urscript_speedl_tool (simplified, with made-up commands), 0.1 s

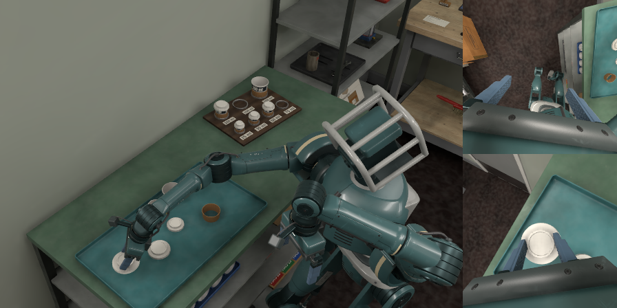R -298 1330 968, -43 90 -2, -6 0 100, 53. L 178 994 727, 0 100 0, -44 0 90, 110. Base. Camera 1422, 2 67 74, 100 -2 0

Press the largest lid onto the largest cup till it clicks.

right: speedl(in_tool([-0.026, 0.180, -0.147, -0.07, 0.00, 0.14]), a=5)
right: rq_move(139)
left: speedl(in_tool([0.000, 0.000, 0.000, 0.00, 0.00, 0.00]), a=5)
left: rq_move(0)
set_base([0.000, 0.000, 0.00])
